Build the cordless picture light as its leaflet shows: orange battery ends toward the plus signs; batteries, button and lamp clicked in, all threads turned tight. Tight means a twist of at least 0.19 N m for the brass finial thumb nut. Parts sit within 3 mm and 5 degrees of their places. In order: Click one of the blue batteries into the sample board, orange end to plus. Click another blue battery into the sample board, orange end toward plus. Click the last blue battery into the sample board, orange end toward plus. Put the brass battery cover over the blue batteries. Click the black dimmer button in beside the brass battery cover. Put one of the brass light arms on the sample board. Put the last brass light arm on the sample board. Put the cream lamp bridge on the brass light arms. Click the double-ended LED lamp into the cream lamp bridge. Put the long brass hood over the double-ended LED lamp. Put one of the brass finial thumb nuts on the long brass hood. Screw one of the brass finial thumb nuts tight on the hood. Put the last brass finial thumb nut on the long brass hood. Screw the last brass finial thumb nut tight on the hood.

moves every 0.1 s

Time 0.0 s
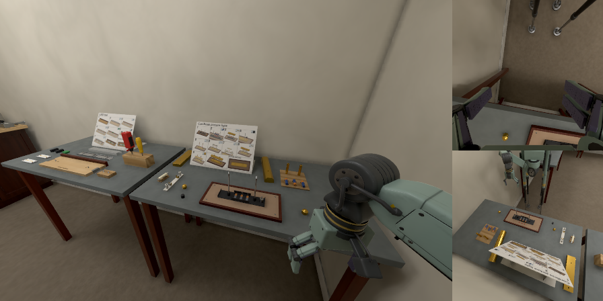C523 R558595304500600500400500507120e586556221

hold
B501501499
B503504496
B506508491
B509513486
B512517482
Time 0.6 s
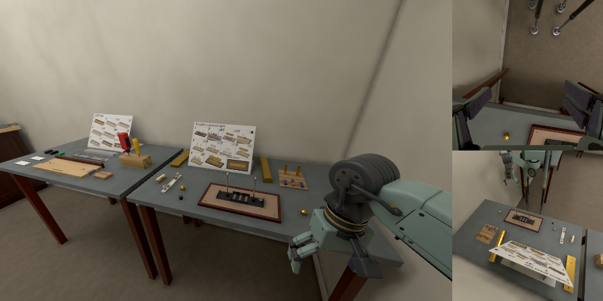C523 R557595304500600500400500507120e585556221

B514521479
B518525474
B521528470
B523531466
B525534463
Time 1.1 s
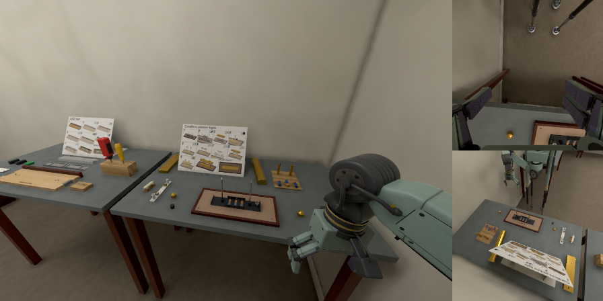C523 R557595304500600500400500507120e586556221

B527537460
B529539458
B531541455
B532542455
B533544453
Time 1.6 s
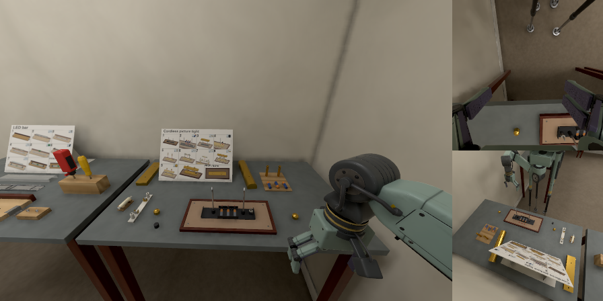C523 R558595304500600500400500507120e586556221

B534545452
B534544452
B534544451
B534545451
B533544453
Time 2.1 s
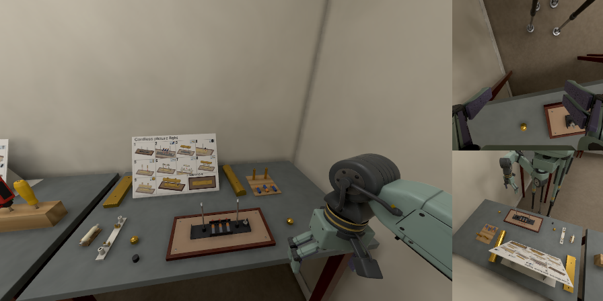C523 R558595304500600500400500507120e586556221

B533543453
B531541455
B530540456
B528538459
B526536462
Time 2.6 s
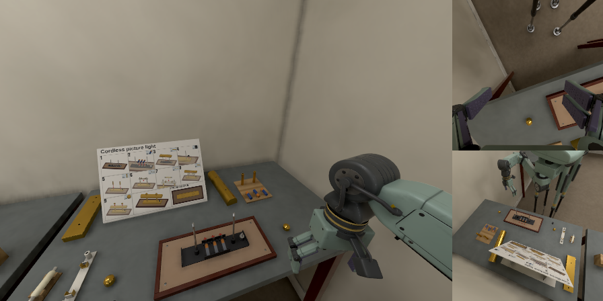C523 R558595304500600500400500507120e586556221

B524532465
B521529469
B519526472
B516523476
B514519480
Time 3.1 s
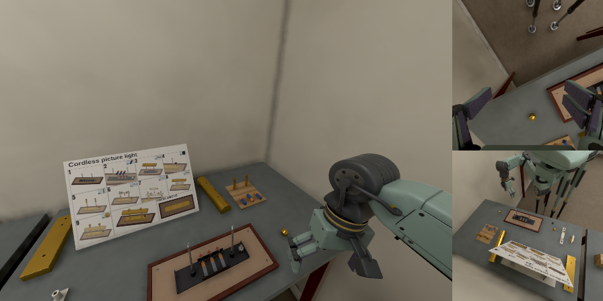C523 R558595304500600500400500507120e586556221

B510514485
B507510489
B504506493
hold
hold
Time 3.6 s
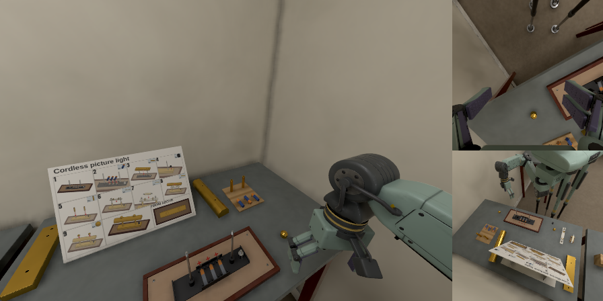C523 R558595304500600500400500507120e586556221

hold
R497500506500506500460
R493501514500513500460
R487503526500523500460
R483504535500532500460e502484538
